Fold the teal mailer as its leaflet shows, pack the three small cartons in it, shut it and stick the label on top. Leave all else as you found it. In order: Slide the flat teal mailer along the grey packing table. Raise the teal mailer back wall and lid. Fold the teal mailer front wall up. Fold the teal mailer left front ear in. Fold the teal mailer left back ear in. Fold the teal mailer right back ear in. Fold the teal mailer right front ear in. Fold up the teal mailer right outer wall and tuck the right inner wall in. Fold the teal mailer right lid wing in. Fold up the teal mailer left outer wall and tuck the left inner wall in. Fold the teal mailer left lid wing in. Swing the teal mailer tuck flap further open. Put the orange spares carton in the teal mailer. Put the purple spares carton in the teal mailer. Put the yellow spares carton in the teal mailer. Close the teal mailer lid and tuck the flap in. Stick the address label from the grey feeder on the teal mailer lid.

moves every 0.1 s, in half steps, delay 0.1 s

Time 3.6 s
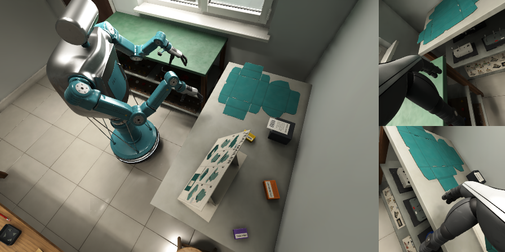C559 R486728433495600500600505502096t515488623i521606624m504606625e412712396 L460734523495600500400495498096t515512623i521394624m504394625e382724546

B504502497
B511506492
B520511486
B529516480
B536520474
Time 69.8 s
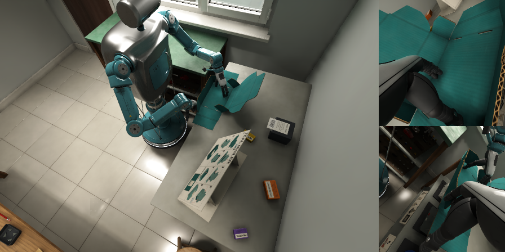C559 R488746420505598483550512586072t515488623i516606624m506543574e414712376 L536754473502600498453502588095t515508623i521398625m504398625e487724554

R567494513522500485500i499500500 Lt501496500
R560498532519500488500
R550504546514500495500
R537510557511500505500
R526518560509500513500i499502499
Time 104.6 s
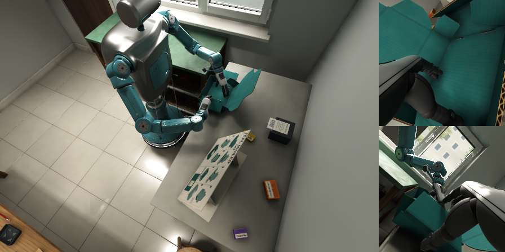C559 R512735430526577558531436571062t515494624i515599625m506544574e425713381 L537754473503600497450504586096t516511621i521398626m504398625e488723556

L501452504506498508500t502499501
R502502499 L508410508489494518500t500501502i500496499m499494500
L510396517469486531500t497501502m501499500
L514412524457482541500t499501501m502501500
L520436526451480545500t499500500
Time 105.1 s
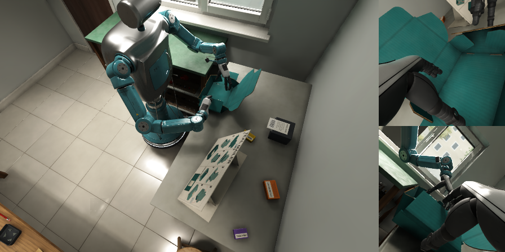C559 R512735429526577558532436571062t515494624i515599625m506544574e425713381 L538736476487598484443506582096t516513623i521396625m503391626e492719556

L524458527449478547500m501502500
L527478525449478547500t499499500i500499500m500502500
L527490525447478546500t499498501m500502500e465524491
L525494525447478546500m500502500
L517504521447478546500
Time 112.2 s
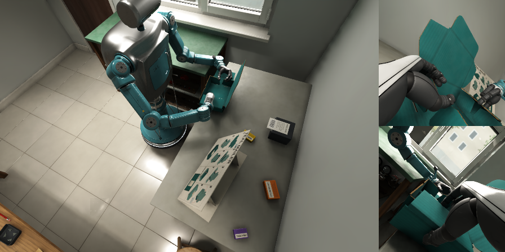C559 R516740439517588545530452582047t515502625i516585626m506544568e435709385 L539739485460505409412525540031t519473624i521427625m506426625e469732547

Ri501490500m500500497
Rm500500497
Rt501515500
R503502505t501521499i501483499m500501498
R504496509502500500500t502533497i502472496m500501499
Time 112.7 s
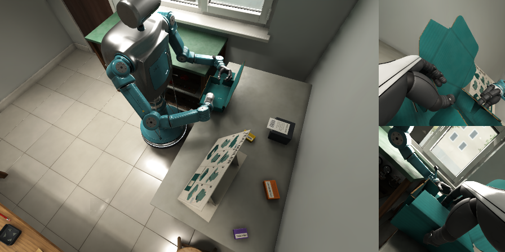C559 R516740439517588545530452582046t515503625i516585626m506544564e435709385 L539739485460505409412525540031t519473624i521427625m506426625e469732547

R505494514500500500500t502534496
R504492516496500501500t502536495i502471494
R505494514493500502500
hold
R503500503496500501500i502474495 Li500499500
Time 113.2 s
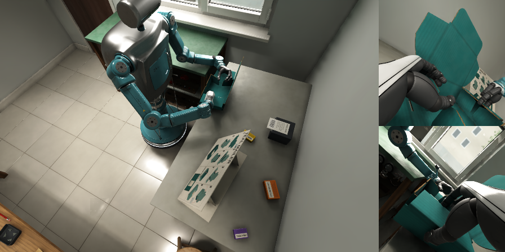C559 R517739441515590541531456585042t516506625i515581626m506545563e436708385 L539739485460505409412525540034t518475624i521427625m506425625e469732547

R503508503484500506500
R503516503475500510500e520474493
R502516500475500508500
R499514496480500507500
R499512496484500506500
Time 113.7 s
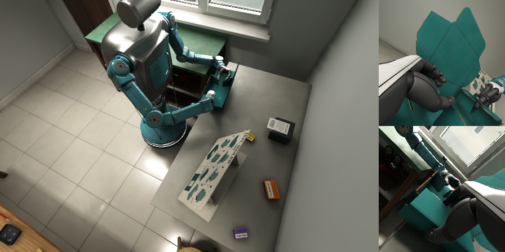C559 R517742441510596526533472590037t516510625i515580625m506545563e440704384 L539739485460505409412525540035t517476624i521426625m506426625e469732547

R501512496484500506500t501527496i503475496
R500510498480500507500
R500510498475500510500
R500510498473500510500
R500510498475500508500
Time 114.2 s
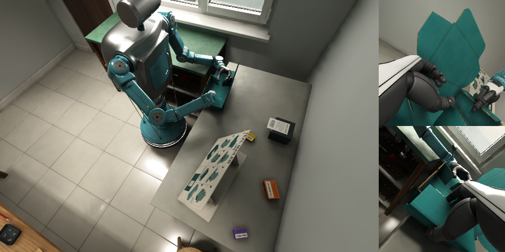C559 R517744440503600509535491593032t516515624i516578625m506545563e445700385 L539739485460505409412525540035t517476624i521426625m506426625e469732547

hold
hold
hold
R498508493497500503500t500515498i500484498
R496506493501498502500t500503500i500496500
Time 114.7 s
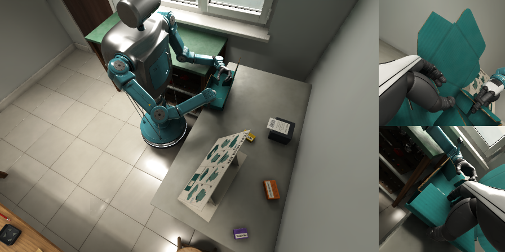C559 R517744440501600501535499594032t516515624i517578625m506545563e447698386 L539739485460505409412525540035t517476624i521426625m506426625e469732547

R496502493504498501500t500499500i500501500
R495500495504500499500i501499500
R497498497507500498500t500499500i501498500 L501508504
R497496497509500498500i501497500 L502508509
R497496497509500498500t500496500i500503500m500500501 L501508511
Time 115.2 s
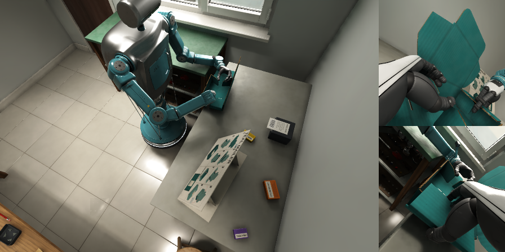C559 R516744440503600506534493594037t516512624i516583625m506545563e445700384 L539739485460505409412525540035t517477624i521426625m506426625e469732547

R498494500511498497500i500502501m500499504 L501508513
R497488495523498491500t500491500i500508501m500499507 L501508513
R496482491535500486500t500495500i499503501m500499507 L499508510
R495482488541500486500t500492500i499507500m500500506 L499508506
R495482488541500486500t500497500i499503500m500500504
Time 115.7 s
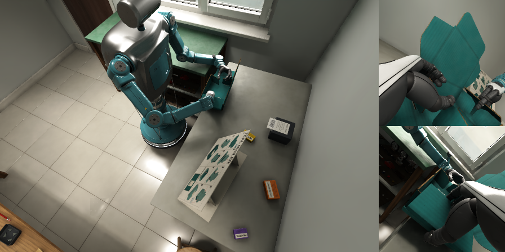C559 R515741439509597524533475591047t516504624i516589626m506544569e439703382 L539739488460505409412525540033t518474624i521426625m506426625e469732549

R495484488538500487500t500493500i500508500
R495486486536500487500t500497500i500503500m500500502
R495488486536500489500t500495500i500506500 L500510502
R494490490534500490500t500503500i500499500
R500492502520500493500t500505500i500497500
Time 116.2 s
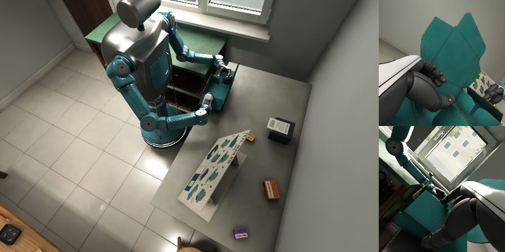C559 R514736437520581556527441576059t515497624i515597626m506544574e431711384 L539739488460505409412525540033t518474624i521426625m506426625e468732549

R505496514t500516501i500485501m500500498e501502502
R508498518498500500500t501526500i501475500m500500497
R508498518t501527500i501475500m500500497
R508500518498500501500t501521499i501481499m500500497
R506502516495500503500t499493499i499507499m500500503
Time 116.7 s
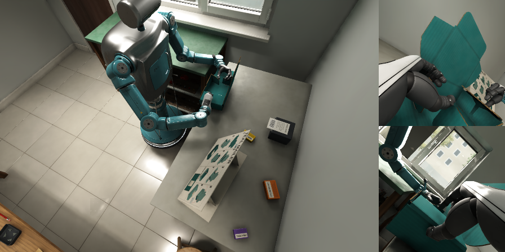C559 R515735439523575562525434571025t516518625i516573627m506544572e431713386 L539739488460505409412525540033t518474624i521426625m506426625e469732549

R505502514493500502500t499484499i499515499m500500502
R505502514t498478498i499518499
R507504512496500501500t499484498m500500501
R507504512495500503500t499489499
R504502509
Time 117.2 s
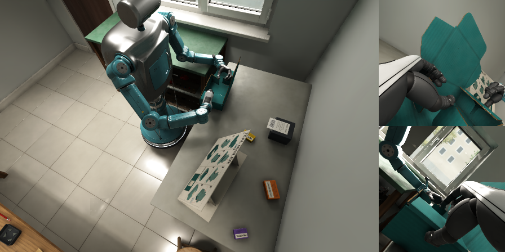C559 R516735443522578559526437573046t515503623i515585625m506544573e433712387 L539739488460505409412525540033t518474624i521426625m506426625e468732549

Rt500499500
Rt500503500
Rt501505500
Rt501506501
Rt501506501
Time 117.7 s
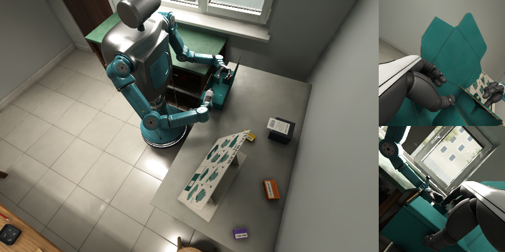C559 R516735444521579558527439574050t515500623i515586625m506544574e433712387 L539739488460505409412525540033t518474624i521426625m506426625e468732549

Rt500506501
Rt500506500
Rt499506500
R501500502t499505500
Rt499504500
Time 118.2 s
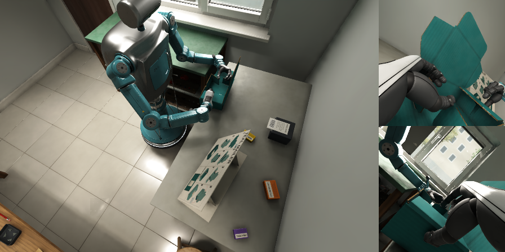C559 R516735444521579558527439574044t516506624i515586625m506544574e433712387 L539739488460505409412525540034t518475624i521426625m506426625e468732549

Rt500504500
Rt500504500 L500508500
hold
hold
R500500500
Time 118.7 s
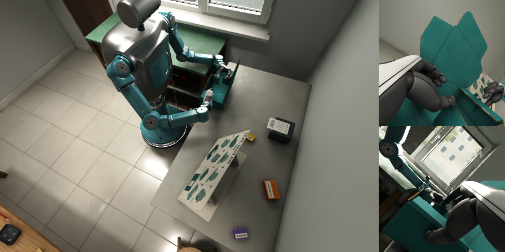C559 R516735444521579558527439574042t515508624i515586625m506544574e433712387 L539739488460505409412525540034t518475624i521426625m506426625e468732549

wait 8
Rt501502500
hold
Rt502502500
hold
Rt502501501
hold
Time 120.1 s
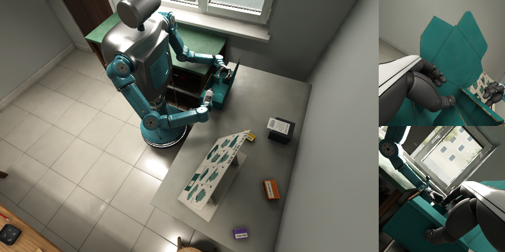C559 R516735444521579558527438574041t517508624i515586625m506544574e433712387 L539739488460505409412525540034t518475624i521426625m506426625e468732549

hold
hold
hold
Rt500501500
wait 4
R503506505489502503500t498501500i500497500
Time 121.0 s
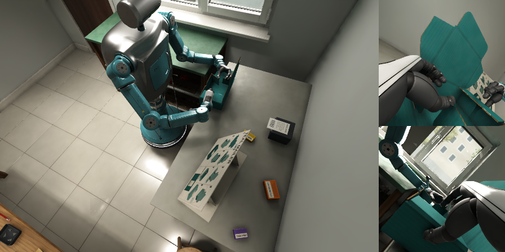C559 R516735444521579558527438574043t518507625i515586625m506544574e433712387 L539739488460505409412525540034t518475624i521426625m506426625e468732549

R502512509480504507500t497506500i500492500m500500499
R501512511477504509500m500500498
R501514511475504510500t498507500i500494500m500500497
R500520508472502511500t499507500i500495500
R500524506472500511500t500507500i501495500m500500498
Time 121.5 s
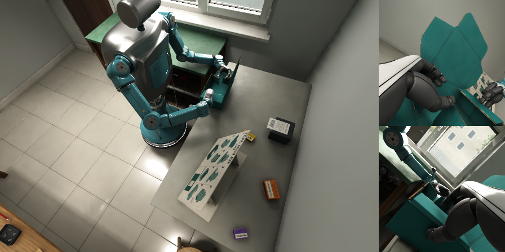C559 R516738446517588543532453582035t516511625i515579625m506544572e435709385 L539739488460505409412525540034t518475624i521426625m506426625e468732549

R501520504475500510500t500506499i500495499
R501514502477500509500t501506499i501494499
R500512502477500509500t500506499i500494499
R501512502477500509500
R501510502477500509500t500506500i500495500
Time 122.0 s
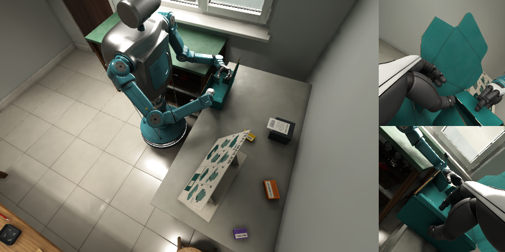C559 R516743445509597521536477590025t515518624i516572624m507544570e441704384 L539739488460505409412525540034t518475624i521426625m506426625e468732549

R501508502477500511500t501507500i501494500
R502508500477500511500t501508499i501494499m500500499e527474507
R502508500477500509500t501510499i501492499
R500506500486500505500t501511498i501492498m500500499
R500504502495500503500t501510498i501492498m500500499
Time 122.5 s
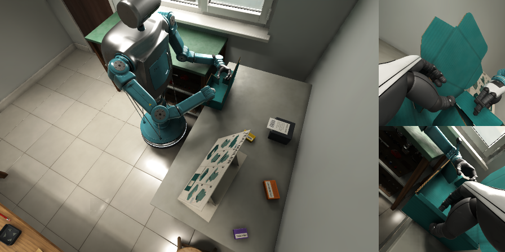C559 R516745445500600500537500593016t516524624i516566624m507544569e448698386 L539739488460505409412525540034t518475624i521426625m506426625e468732549

Rt501511498i501491498m500500498
Rt501511498m500500497
Rt501507499i500498500m500500497
Rt500503500i499502501m500500497
Rt500501500i499504501m500501498
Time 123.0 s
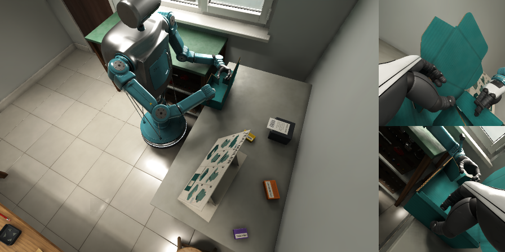C559 R515745444499600497537503593010t516527624i517560623m507544566e449697387 L539739488460505409412525540035t518476624i521426625m506426625e468732549

Rt500501500
Rt501500500i499503501m500500501
Ri499502501m500500503
R502502500t500499500i499502500m500499504
Rm500500504
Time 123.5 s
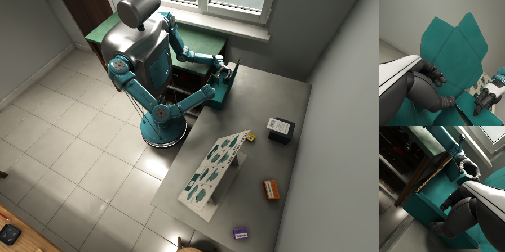C559 R515745445499600497537503593015t516525624i515566625m507544565e449697387 L539739488460505409412525540035t518476624i521426625m506426625e468732549

Ri500501500m500500504
hold
Rm500500502
Rm500500502
R500504500495502503500t500505499i501495499
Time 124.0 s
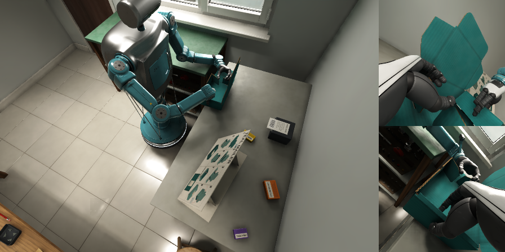C559 R515745445499600498537503593017t516523624i515568625m507544571e449697387 L539739488460505409412525540035t518476624i521426625m506426625e468732549

R498506500486502505500t501512497i502488497m500500499
R498508500482502508500t501521494i503480493m500500497
R498508500482504508500t502528490i504474489
R498508500484504506500t502525491i503480491m500500497
R498508500488502505500t503526490i503487495m500500497
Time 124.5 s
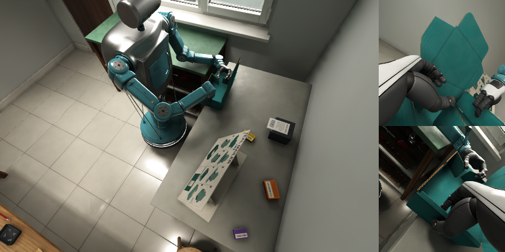C559 R515747444494599486539515591001t516532622i517552620m507544569e452695389 L539739488460505409412525540035t518476624i521426625m506426625e468732549

R499508498
Rt503526490i502486495m500500497
Ri499485493m500500497
R496510499500498502500t502526489
R496510499m500500497
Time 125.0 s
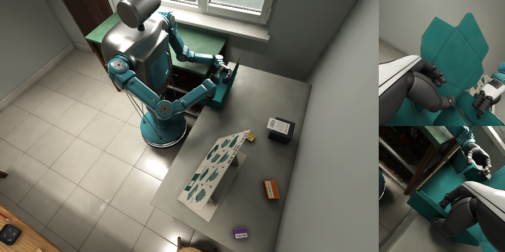C559 R515747443492598481539521590000t517534623i521552622m507545567e453694390 L539739488460505409412525540035t518476624i521426625m506426625e468732549

hold
hold
R500512498t504522491i502488495m500500498
R500516498t503518493i501492497
R500518498t503515495i501496499
R499520498t503512496i500498499
